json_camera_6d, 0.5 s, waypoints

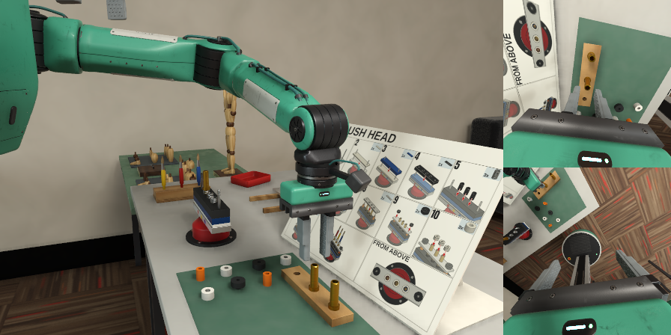R -162 -174 415, 0 97 24, -4 24 -97, 110. L 106 140 671, 1 97 24, -94 9 -34, 28. Base. Camera 381, -1 -97 -24
{"right": {"position": [-0.162, -0.174, 0.415], "rotation": [0.999, 0.004, -0.035, -0.035, 0.236, -0.971], "gripper": 0.110}, "left": {"position": [0.106, 0.140, 0.671], "rotation": [0.350, 0.219, -0.911, -0.937, 0.092, -0.338], "gripper": 0.028}, "base": [0.000, 0.000, 0.000]}

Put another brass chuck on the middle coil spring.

{"right": {"position": [-0.163, -0.174, 0.415], "rotation": [0.999, 0.004, -0.035, -0.035, 0.235, -0.971], "gripper": 0.110}, "left": {"position": [0.107, 0.180, 0.681], "rotation": [0.350, 0.217, -0.911, -0.937, 0.092, -0.338], "gripper": 0.028}, "base": [0.000, 0.000, 0.000]}
